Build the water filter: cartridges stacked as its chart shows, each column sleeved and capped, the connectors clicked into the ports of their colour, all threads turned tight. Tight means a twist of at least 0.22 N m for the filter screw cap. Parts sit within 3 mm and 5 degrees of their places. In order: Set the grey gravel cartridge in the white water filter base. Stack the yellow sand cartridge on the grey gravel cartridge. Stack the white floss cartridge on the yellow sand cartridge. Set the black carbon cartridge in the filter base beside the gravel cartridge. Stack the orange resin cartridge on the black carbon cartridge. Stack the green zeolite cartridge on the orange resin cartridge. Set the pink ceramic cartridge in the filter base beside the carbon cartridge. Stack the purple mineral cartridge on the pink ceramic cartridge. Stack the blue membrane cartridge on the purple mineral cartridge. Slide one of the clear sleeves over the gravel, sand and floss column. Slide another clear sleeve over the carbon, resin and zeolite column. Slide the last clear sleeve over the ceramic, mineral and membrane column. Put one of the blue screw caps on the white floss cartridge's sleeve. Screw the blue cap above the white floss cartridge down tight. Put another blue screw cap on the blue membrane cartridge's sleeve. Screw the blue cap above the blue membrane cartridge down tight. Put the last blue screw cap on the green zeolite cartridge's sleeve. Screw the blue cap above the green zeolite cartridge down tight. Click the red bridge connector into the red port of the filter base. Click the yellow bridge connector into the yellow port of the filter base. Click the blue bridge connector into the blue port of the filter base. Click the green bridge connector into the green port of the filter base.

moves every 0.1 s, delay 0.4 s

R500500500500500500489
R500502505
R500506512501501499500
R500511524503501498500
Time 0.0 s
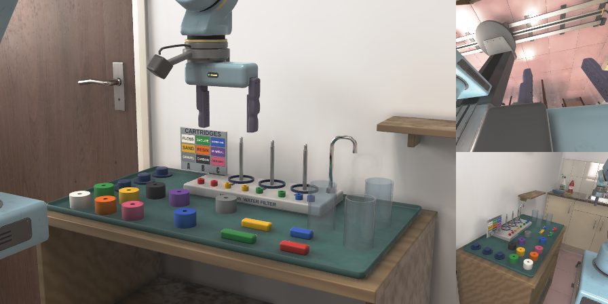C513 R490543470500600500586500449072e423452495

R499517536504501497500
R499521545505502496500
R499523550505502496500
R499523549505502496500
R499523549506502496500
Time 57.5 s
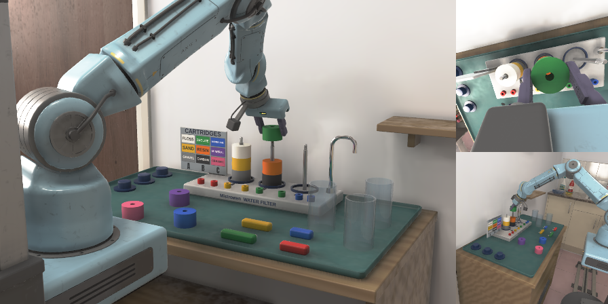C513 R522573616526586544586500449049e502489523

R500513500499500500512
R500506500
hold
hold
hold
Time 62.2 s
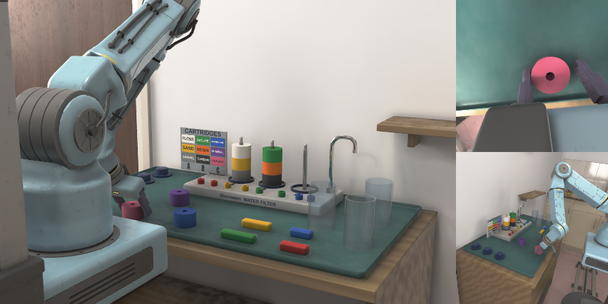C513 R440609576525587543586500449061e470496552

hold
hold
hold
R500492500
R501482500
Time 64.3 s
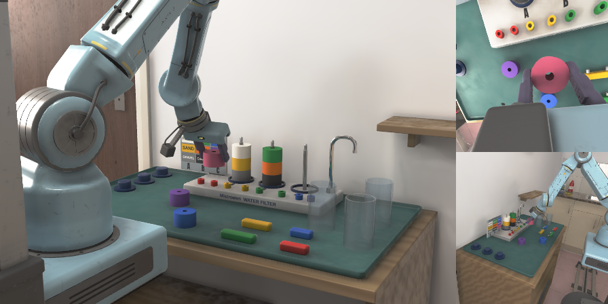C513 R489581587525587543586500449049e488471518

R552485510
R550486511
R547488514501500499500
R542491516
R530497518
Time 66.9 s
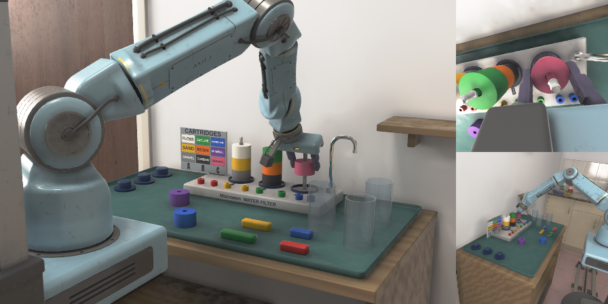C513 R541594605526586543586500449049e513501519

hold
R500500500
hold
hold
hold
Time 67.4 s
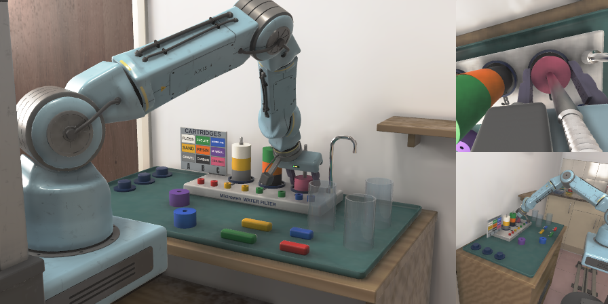C513 R541603605526586543586500449057e513505522

R495497499e494493503
R490494495e490485504
R484490484
R481487473
R473487472e484466492
R467489476e493476485
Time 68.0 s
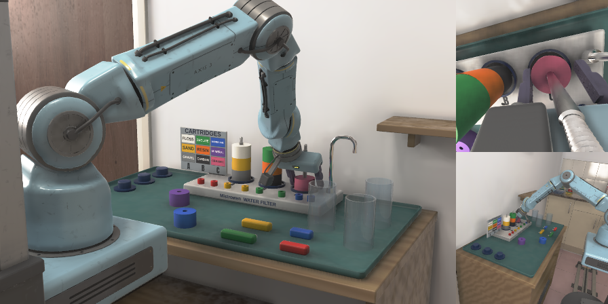C513 R540603604526586543586500449061e512504523

R459493483e498485487
R451497494e496492497
R445500502e492496507
R446501504499500501500e489498512
R446500503e486497515
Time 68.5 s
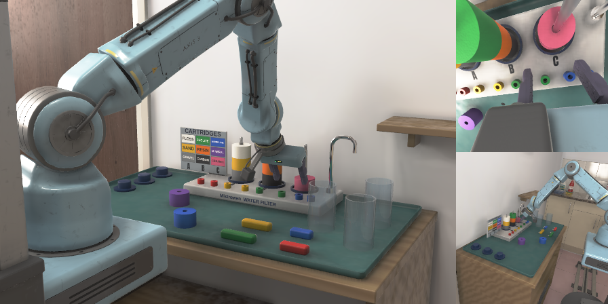C513 R528596593526586543586500449061e505489520

R445500503e483498518
R444500504e480498520
R444501504e477499522
R445500503e474499523
R445500503e472499523
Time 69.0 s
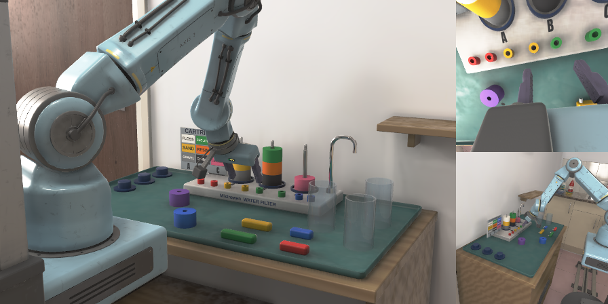C513 R500595592526587543586500449061e500486523

R455504505e476504522
R467511507e483511521
R482512507e491513516
R494511506
R500507504
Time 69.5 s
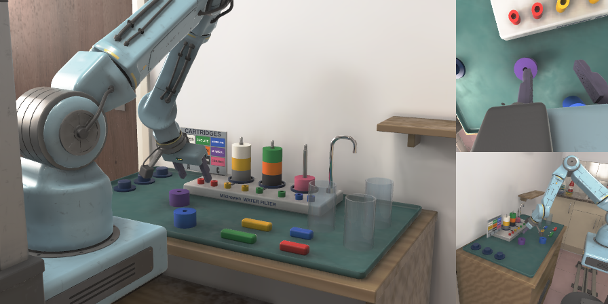C513 R470595594526587543586500449061e487485534

R501504502
R501501501
hold
hold
hold
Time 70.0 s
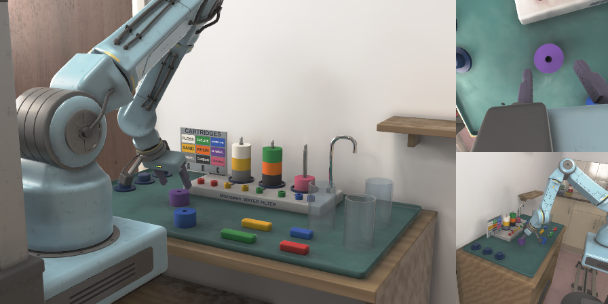C513 R461600597526587543586500449061e483490542

R501506502
R502513505
R504518507
R505518508
R506513504e506515504
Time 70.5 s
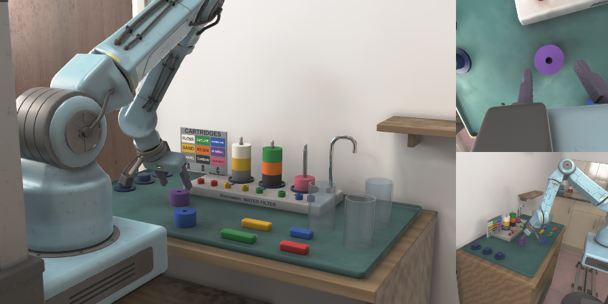C513 R461601597526587543586500449061e483491542

R505507501e507508500
R504502499
R501500500500501500500
hold
R500500500500500500464
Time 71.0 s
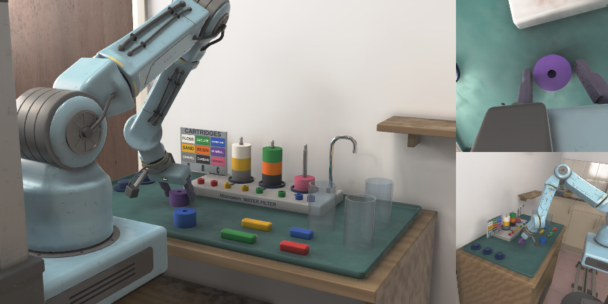C513 R463609600526587543586500449061e485498545

hold
R501500499
hold
hold
hold
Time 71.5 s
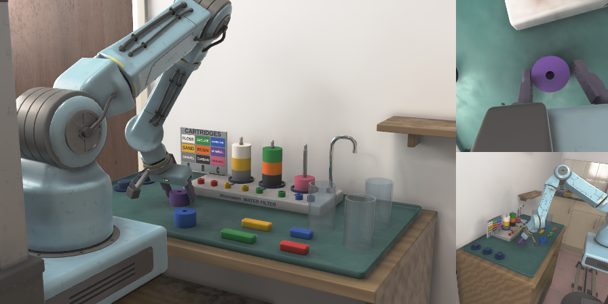C513 R464609600526587543586500448054e486499545

hold
hold
R500493500
R501483500
R505471500e497475486
R512462500e499468479
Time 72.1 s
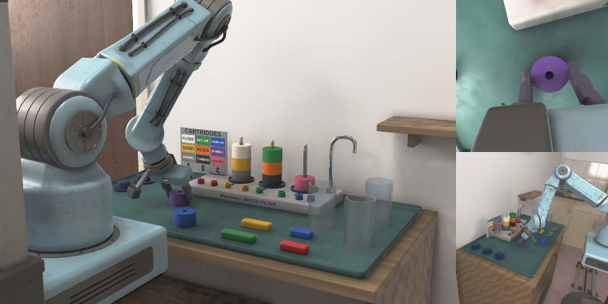C513 R464609600526587543586500448049e486499545

R525462499e504469474
R537469499e510475472
R546476499e514482472
R548480498e514487475
R549481498e514489476
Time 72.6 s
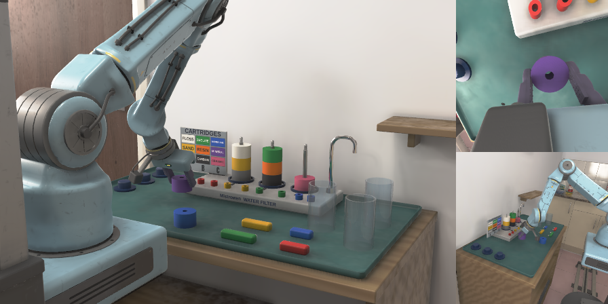C513 R467598600526587543586500448049e485489539

R549481499e513492478
R549481499e513494479
R550481498500500499500e514496479
R549481498e517500479
R549481498
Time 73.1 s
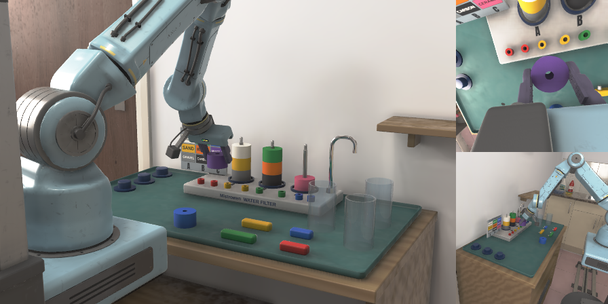C513 R490584599525587543586500448049e491479525

R550481498
R549482499
R546485503
R542488508
R529496513
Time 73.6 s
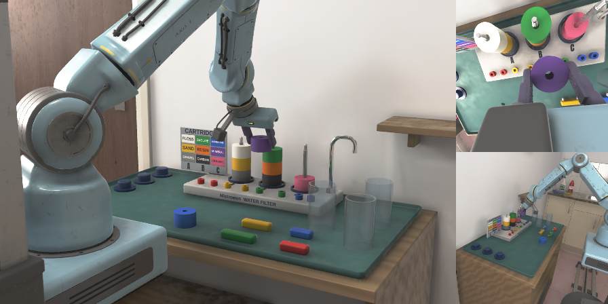C513 R516574598526587542585500448049e500478514

R517502515
R507505511
R502505505
R500504501
hold
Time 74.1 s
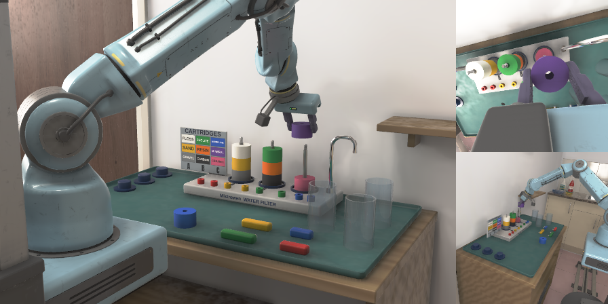C513 R539568601525587542586500448049e512488507

hold
hold
R500504500
R500509501
R500515501
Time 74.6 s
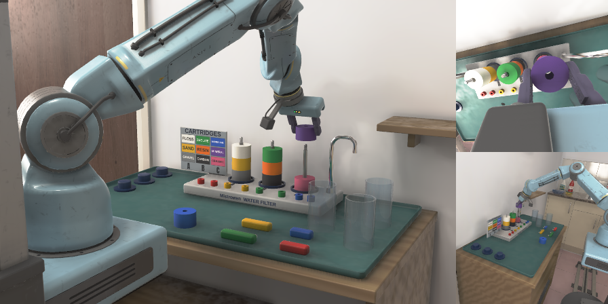C513 R541570604526587542586500448049e513491510

R500518501
R499522500
R499525500
R500530500
R500530500
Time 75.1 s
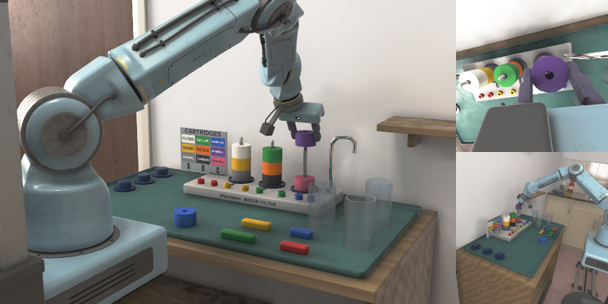C513 R541575604526587542586500448049e513493511

R500526500
R500519500
R500514500
R500510500500500500512
hold
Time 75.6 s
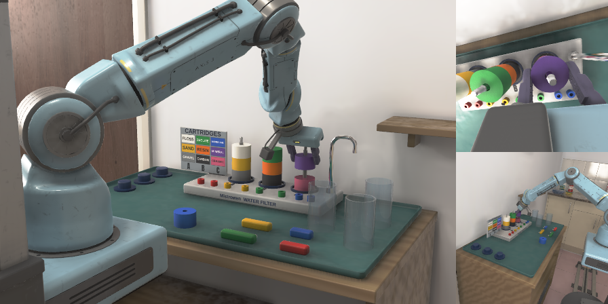C513 R541589605526587542586500448049e514500515

hold
hold
hold
hold
R495498498
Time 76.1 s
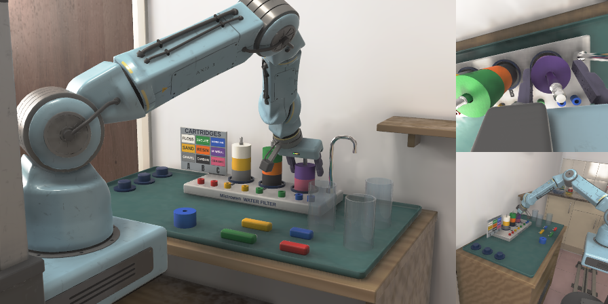C513 R541595605526587542586500449061e515503517

R489495495
R484490485
R480487473
R473487465500502500500
R465490465500505500500e481463489
R460496471500507500500e489478490
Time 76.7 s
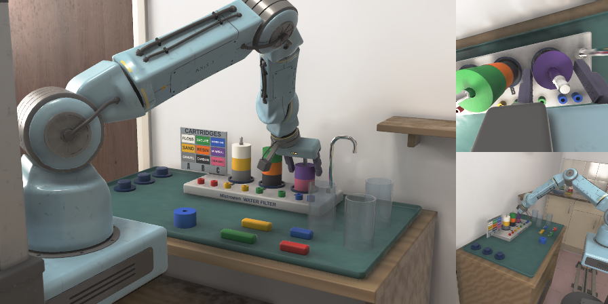C513 R539594604526587542586500448061e514501517

R459502477500509501500e494489495
R457506481500510501500e494494502
R452507481500511500500e491495508
R451507479500511500500e488496513
R450507479500511501500e485496517
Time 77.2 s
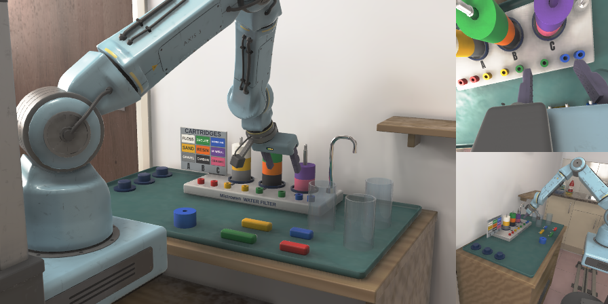C513 R523588587529586541582500443061e506484512

R450507478500512500500e482498521
R449508478500512500500e478500526
R449507479500512501500e475500528
R451507479500512501500e472501530
R459510483499510500500e475506529
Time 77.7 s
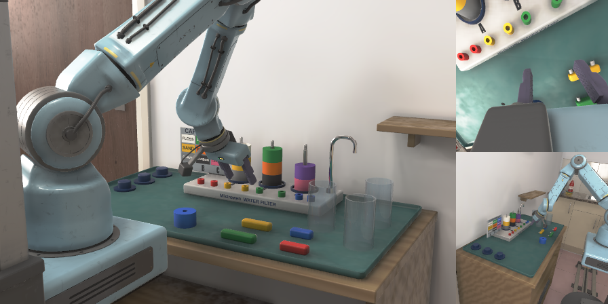C513 R498591576536586535570500428061e501481516

R471515488499508500500
R485516494500506500500
R495512499
R501508501
R502504501
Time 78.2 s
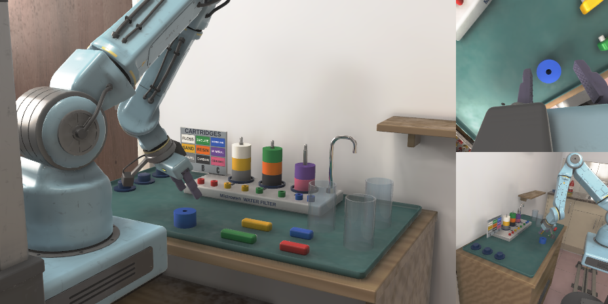C513 R472595565543586527553500415061e487482531

R501502501
hold
hold
R500501500
R502506500499500501500
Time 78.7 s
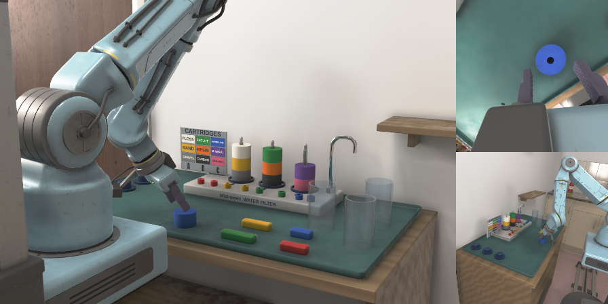C513 R469601564544586525548500412061e485487537

R505511501
R508516503
R508517504e511519505
R507513501
R505506497
hold
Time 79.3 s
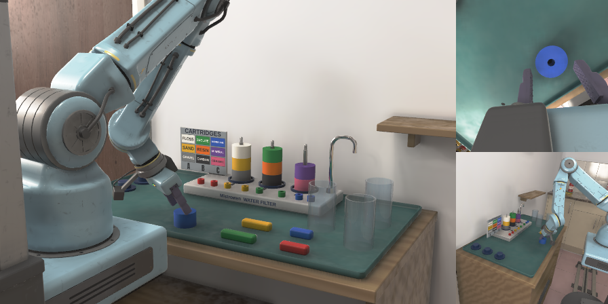C513 R470604564543587524548500412061e487489538

R501501499
R500500500500499500464
R500500499
hold
hold
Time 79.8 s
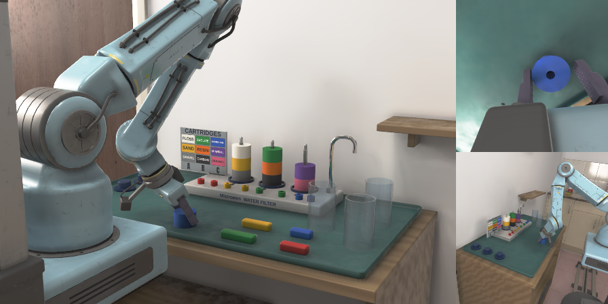C513 R473609564543587524548500412061e491495539

hold
hold
hold
hold
R500492500
